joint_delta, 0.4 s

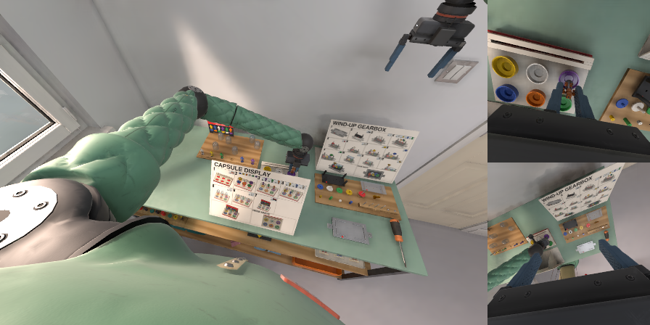R joints 105 44 -93 91 -80 97 -133, 851 -255 594, 0 0 -100, 0 -100 0, 110. L joints 74 22 -106 91 73 -68 84, 733 -24 79, 0 0 -100, 16 -99 1, 22. Torso joints 866. Base. Head 22 52. Camera 138 25 837, 56 23 -79, 37 -93 -1

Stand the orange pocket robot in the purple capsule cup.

L496498499494497503498490
